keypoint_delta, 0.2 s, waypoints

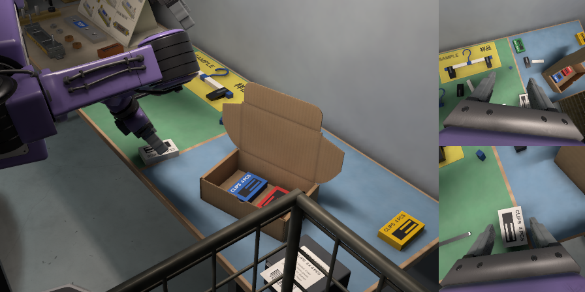R -159 779 1057, 45 87 22, 44 0 -90, 74. L -81 507 1201, 52 85 9, 17 0 -99, 68. Base. Camera 1632, 0 60 80, 100 -1 0

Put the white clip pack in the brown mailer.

R509529505503499496497500503 L500500500499500499501500499 B500500501
